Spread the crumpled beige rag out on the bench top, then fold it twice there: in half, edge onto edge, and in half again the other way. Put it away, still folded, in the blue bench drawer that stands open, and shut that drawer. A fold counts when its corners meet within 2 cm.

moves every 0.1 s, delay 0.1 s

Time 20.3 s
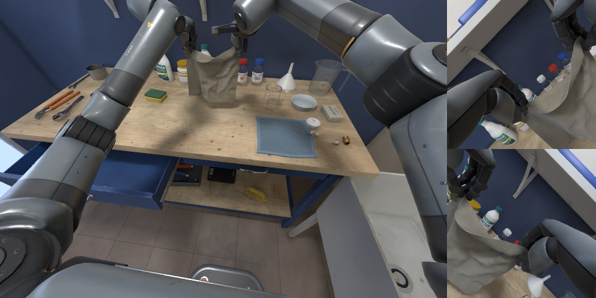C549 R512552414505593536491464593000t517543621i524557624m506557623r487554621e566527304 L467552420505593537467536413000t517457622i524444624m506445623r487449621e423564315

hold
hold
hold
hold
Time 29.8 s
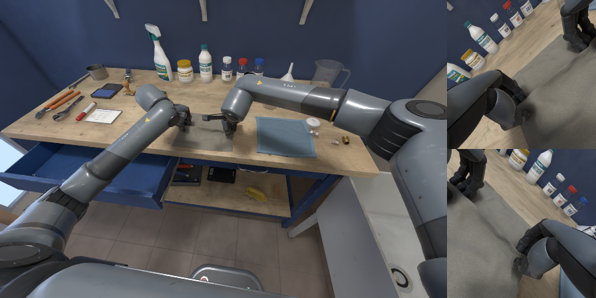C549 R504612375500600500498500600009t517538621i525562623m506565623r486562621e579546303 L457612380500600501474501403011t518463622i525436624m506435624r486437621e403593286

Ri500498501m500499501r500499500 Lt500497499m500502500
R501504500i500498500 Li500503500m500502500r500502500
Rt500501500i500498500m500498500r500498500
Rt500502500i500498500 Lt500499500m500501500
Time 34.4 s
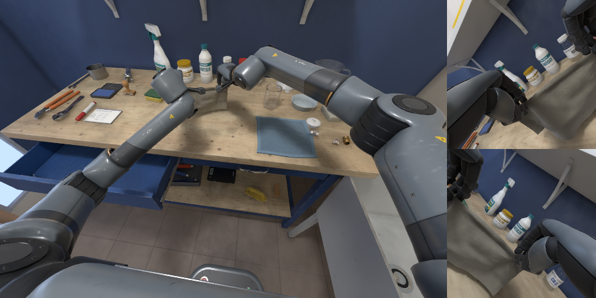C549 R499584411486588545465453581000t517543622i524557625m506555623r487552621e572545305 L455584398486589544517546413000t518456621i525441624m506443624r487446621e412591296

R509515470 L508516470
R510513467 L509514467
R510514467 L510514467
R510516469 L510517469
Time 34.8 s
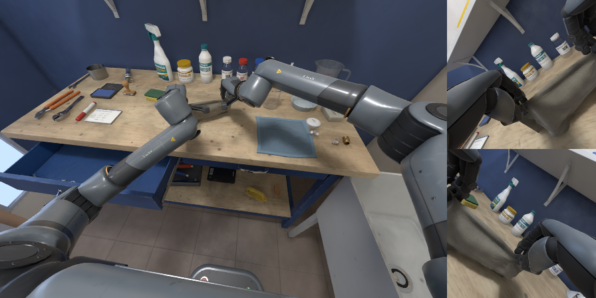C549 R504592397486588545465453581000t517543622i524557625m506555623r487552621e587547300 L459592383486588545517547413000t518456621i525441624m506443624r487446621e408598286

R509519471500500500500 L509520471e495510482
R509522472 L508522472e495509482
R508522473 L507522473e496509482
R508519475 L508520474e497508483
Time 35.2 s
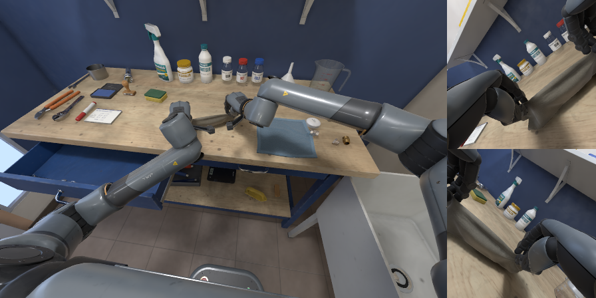C549 R507600386486588545466453581000t517543622i524557625m506555623r487552621e594550295 L462600372486588545517547413000t518456621i525441624m506443624r487446621e407601280

R508515476 L508515476
R507512477 L507512477
R506510480 L506509480
R505507483 L505507483
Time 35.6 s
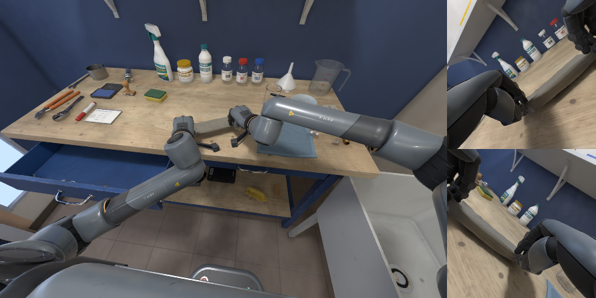C549 R510606376486588545465453581000t517543622i524557625m506555623r487552621e600555290 L466606362486588545517547413000t518456621i525441624m506443624r487446621e406604273

R503504490 L503505490
hold
hold
hold
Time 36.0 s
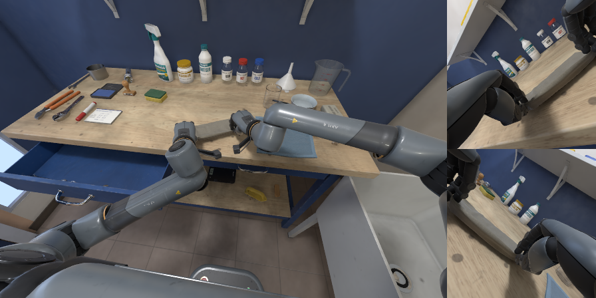C549 R511608372486588545465453581000t517543622i524557625m506555623r487552621e603556288 L467608358486588545517547413000t518456621i525441624m506443624r487446621e406605270

hold
R501504495499500499500 L501503495499500499500
R502508490497500499500 L503507491497500498500
R503508488496500499500 L504508489497500498500
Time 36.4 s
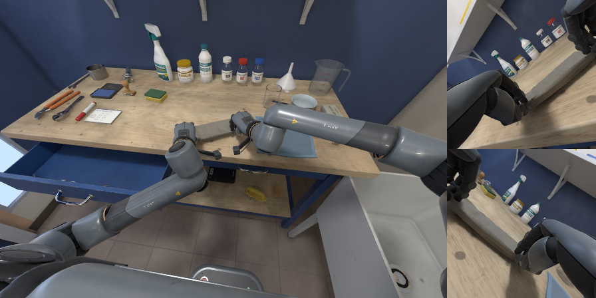C549 R512609371487589544465455582000t517543622i524557625m506555623r487552621e603556288 L467609357486589544518545413000t518456621i525441624m506443624r487446621e406606269

R503505489497500499500 L503506489497500499500
R502503493 L502503493
hold
hold
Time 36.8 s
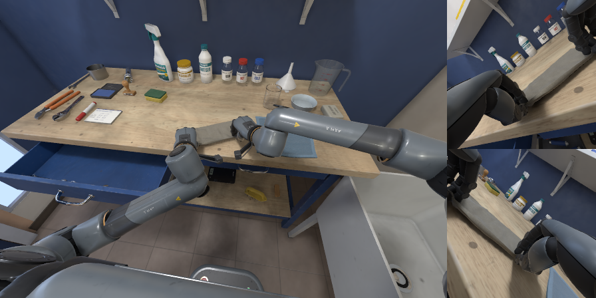C549 R513611367488590541465458583000t517543622i524557625m506555623r487552621e604556287 L468611353488591540518542411000t518456621i525441624m506443624r487446621e406607267

hold
R499488498494503498500 L497489501494502498500e499496508
R498477495489506497500 L495477503489504497500e500494514
R497470493486507496500e492477509 L494470503486507497500e503493519
R497469491484508496500 L494469502485508497500e505493522
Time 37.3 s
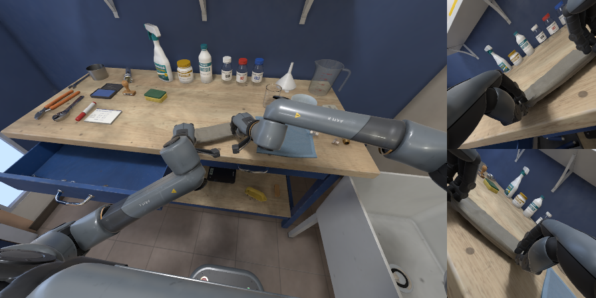C549 R512607366491594534468465588000t517543622i524557625m506555623r487552621e603551289 L467607354491594533517534408000t518456621i525441624m506443624r487446621e406606270

R497468488484509497500 L495468501485509497500
R497469485484509498500 L495469500484509497500
R496471482484509498500 L495471499484510498500
R496474481484510498500 L495474497485510499500
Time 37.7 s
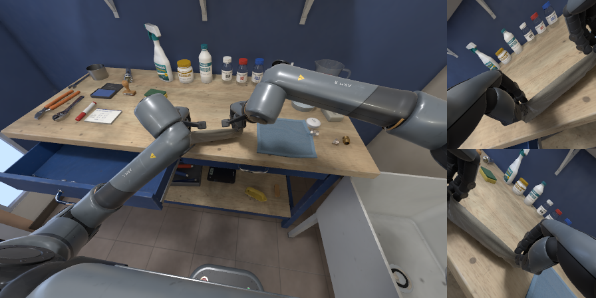C549 R511593360498599512479488597000t517543622i524557625m506555623r487552621e599542292 L465593354499599512505512401000t518456621i525441624m506443624r487446621e410602280

R496479476485510499500 L495480492485510500500e501483522
R496486471485510500500 L495487486484510500500e487477516
R496495464484510500500 L495495480484510501500e476474507
R495505461485509500500 L495504476485509501500e472476498
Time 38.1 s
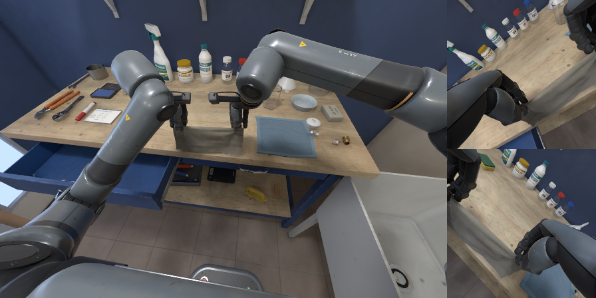C549 R510584348499599489493511599000t517543622i524557625m506555623r487552621e594537294 L463585349500599489490489401000t518456621i525441624m506443624r487446621e410595290

R496521467488507500500 L496520479489507500500e468480486
R497534476492505501500 L498534484492505500500e466483478
R499533487 L499534489e473486480
R500525494499501500500 L500527494e485495484
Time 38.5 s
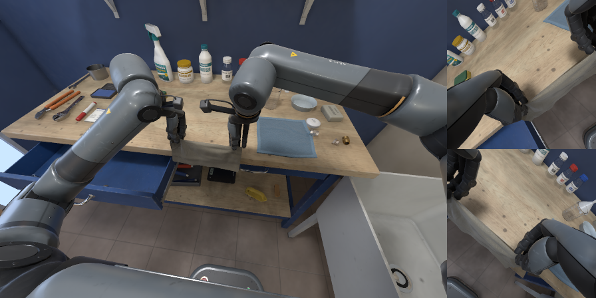C549 R508592334496596472504529596000t517543622i524557625m506555623r487552621e594540296 L462592340496596472479472406000t518456621i525441624m506443624r487446621e397586285

R500513498 L500515498
L500505499
hold
hold
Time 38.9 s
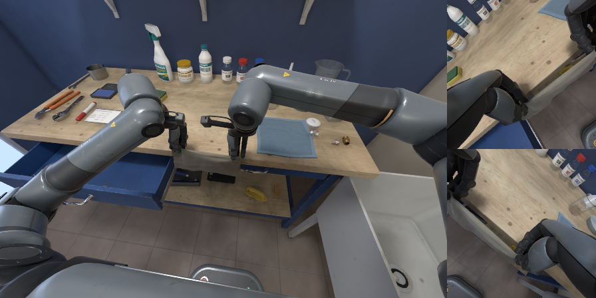C549 R508599332496596471505529595000t517543622i524557625m506555623r487552621e594543296 L462599338496596471479471407000t518456621i525441624m506443624r487446621e393585281

hold
hold
hold
hold
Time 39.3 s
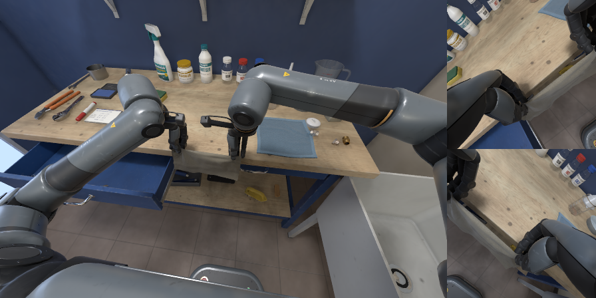C549 R508599332496596471505529595000t517543622i524557625m506555623r487552621e594543296 L462599338497596471479471407000t518456621i525441624m506443624r487446621e393585281

hold
hold
hold
hold
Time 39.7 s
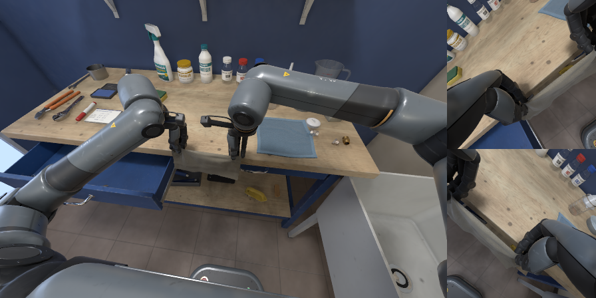C549 R508599332496596471505529595000t517543622i524557625m506555623r487552621e594543296 L462599338497596471479471407000t518456621i525441624m506443624r487446621e393585281

hold
hold
hold
hold
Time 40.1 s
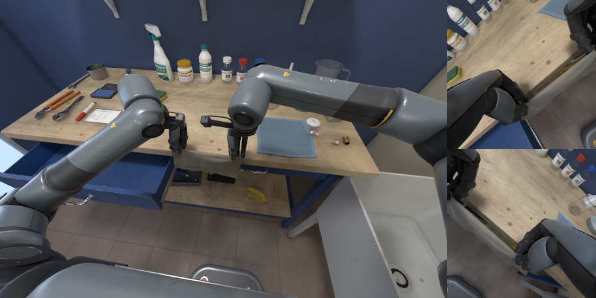C549 R508599332496596471505529595000t517543622i524557625m506555623r487552621e594543296 L462599338497596471479471407000t518456621i525441624m506443624r487446621e393585281

hold
hold
hold
hold
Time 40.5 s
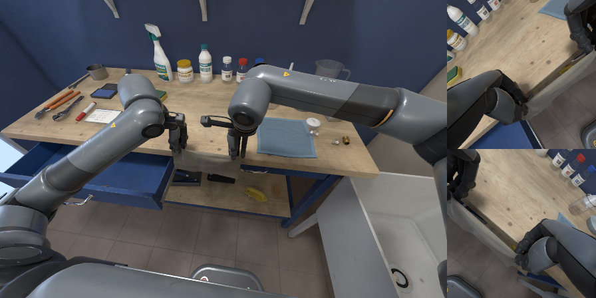C549 R508599332496596471505529595000t517543622i524557625m506555623r487552621e594543296 L462599338497596471479471407000t518456621i525441624m506443624r487446621e393585281

R501511503 L500511504
R502521508500499500500 L501521509
R503521517 L503520518
R504515526 L504514526500500501500
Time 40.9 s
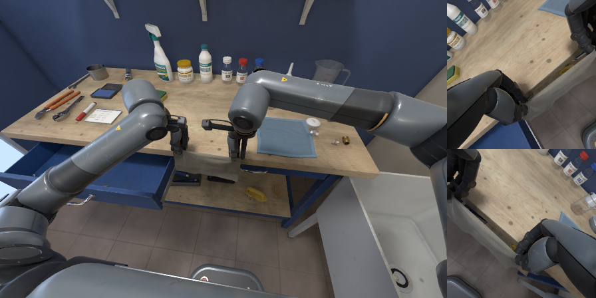C549 R508603334496596471504529595000t517543622i524557625m506555623r487552621e594545296 L462603340497596471479471407000t518456621i525441624m506443624r487446621e393586280

R504508531 L505508531
R504504532 L505505532
R504503532 L504503531
R504503532501499500500 L503502530501499500500
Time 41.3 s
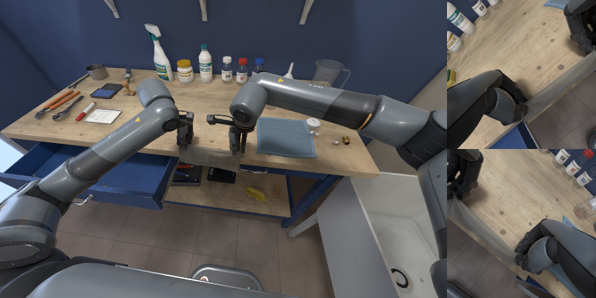C549 R510608346496595470504530595000t517543622i524557625m506555623r487552621e591547297 L464608353496595470479470407000t518456621i525441624m506443624r487446621e398586287

R502502532502497500500 L502502527502497500500
R500502531502495500500 L501502523502495499500
R499502529503493500500 L499502519503493499500
R498502528503492500500 L497502516503492500500
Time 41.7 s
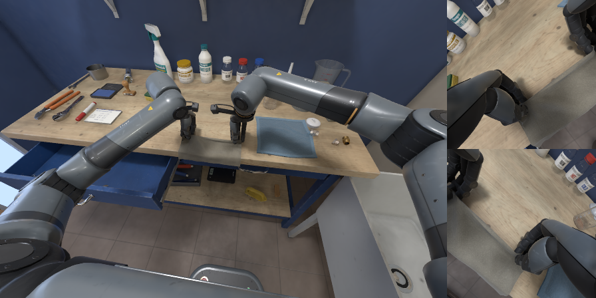C549 R511609360498596471500529596000t517543622i524557625m506555623r487552621e585549300 L465609365497596472483471406000t518456621i525441624m506443624r487446621e403585293

R497501528503491500500 L497501514503491500500
R496501528503491501500 L497501513503491500500
R496502527503492501500 L496502513503492500500
R495502525503492500500 L496501513503492500500
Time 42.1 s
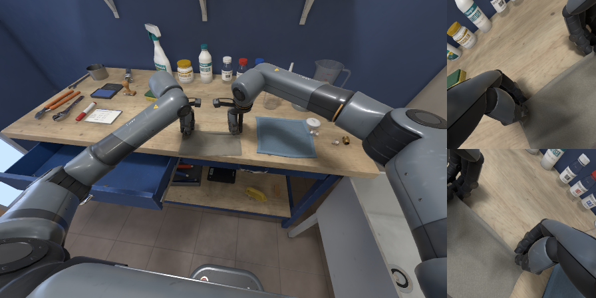C549 R510610373501597475487525596000t517543622i524557625m506555623r487552621e579550303 L463610371501597475495475403000t518456621i525441624m506443624r487446621e405585295

R493501524503492500500 L495501512503492500500
R493501524503493501500 L495501511503492501500
R493501524503493501500 L495501512503492501500
R493501523503493501500 L496501511503493500500
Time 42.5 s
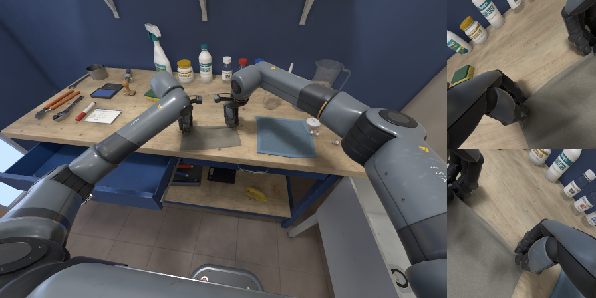C549 R507610384503598479476521595000t517543622i524557625m506555623r487552621e570552305 L461610377503598480507479402000t518456621i525441624m506443624r487446621e407585296

R494501519502494500500 L496501509502494500500
R494502512502495500500e483491503 L497501507501495501500
R497501509e489485501 L498500505501497501500
R502499506e494488501 L499499503
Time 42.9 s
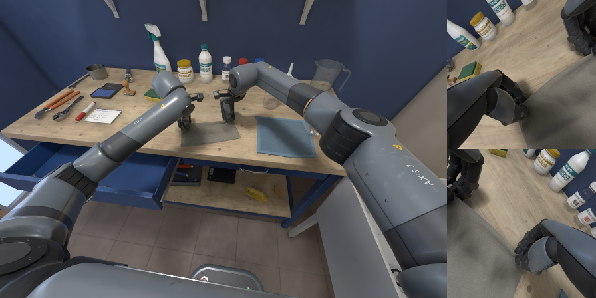C549 R504611393505598482466518592000t517543622i524557625m506555623r487552621e559550307 L460611382504598483517482403000t518456621i525441624m506443624r487446621e408585298

Re500497499
R500500500501500500500
hold
hold
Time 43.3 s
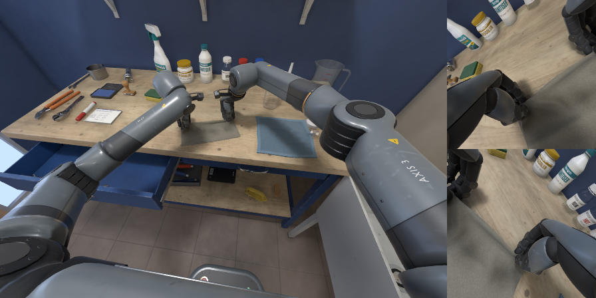C549 R504611394505598483466517593000t517543622i524557625m506555623r487552621e559549307 L459611382504599483517483403000t518456621i525441624m506443624r487446621e408585298

R500499499
Rt501507498i500494498m500499500 L500500499t500495498r500499500
Rt501499500i500499499m500503501r500505500 Lt500502500i500501499m500498500r500496501
Rt500490501i500505499m500507501r499509500 Lt499511502i500497501m500495501r499491500
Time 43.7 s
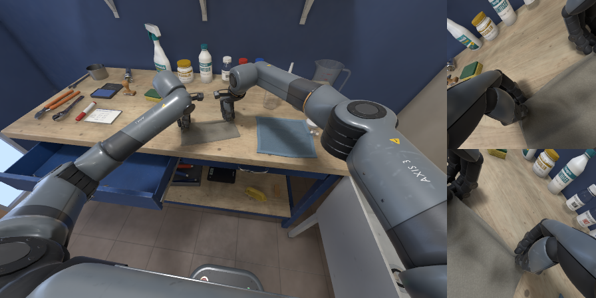C549 R504611394505599484466517593000t517543622i524557625m506556624r487552621e559549307 L459611382504599483517483403000t517456621i525442624m506443624r487446621e408585298

R500500500t500486502i501507500m500508501r499508499 Lt499514502i501494501m500493501r499490500
Rt500487502r499508500 Lt500513502
Rt500493501 Lt500507501
Lr500499500
